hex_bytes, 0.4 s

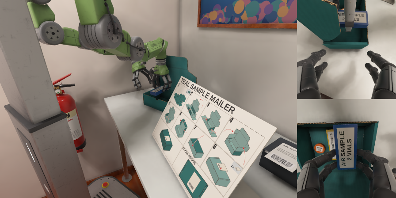R 56 388 987, 0 100 -1, -71 1 71, 45, tips 19 -30 146, 18 30 146, -18 30 146, -18 -30 146. L -46 381 1070, 35 87 -35, -72 0 -70, 103, tips 18 60 147, 18 -59 147, -18 -60 147, -18 60 147. Base. Camera 490, -3 42 91, 100 7 0

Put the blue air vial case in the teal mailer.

7E8858B157FF824801C398008008008008008008008008008008008008027F78158098047D22E5800800800800800800800800800800800800800800800
